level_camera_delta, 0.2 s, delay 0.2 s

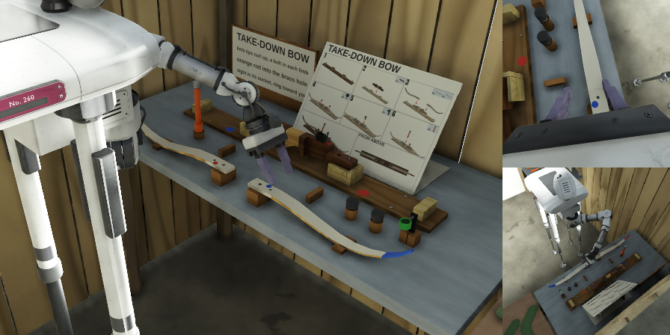R 84 782 1235, 40 83 -39, -69 -1 -72, 58. Base. Camera 1682, 1 53 85, 100 -1 0

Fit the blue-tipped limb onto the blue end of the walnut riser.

R496503479499500499500
